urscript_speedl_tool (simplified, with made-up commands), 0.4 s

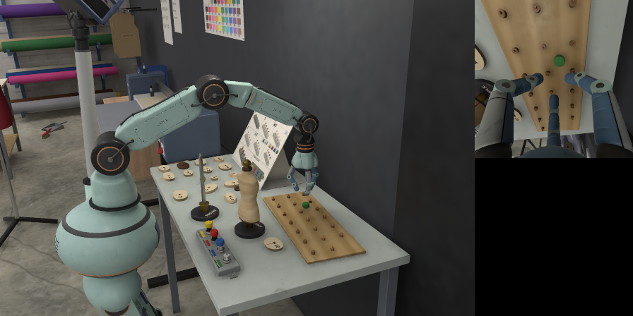R 214 683 1459, -1 100 -1, 92 1 -39, 40, tips 0 -28 147, 25 14 147, -24 14 146. Base. Camera 782, -2 35 94, 100 5 0

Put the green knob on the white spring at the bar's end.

speedl(in_tool([0.056, -0.001, 0.068, 0.00, -0.01, -0.12]), a=5)
rq_move(183)
set_thumb([0.000, 0.000, 0.000])
set_index([0.000, 0.000, 0.000])
set_middle([0.000, 0.000, 0.000])
set_base([0.000, 0.000, 0.000])
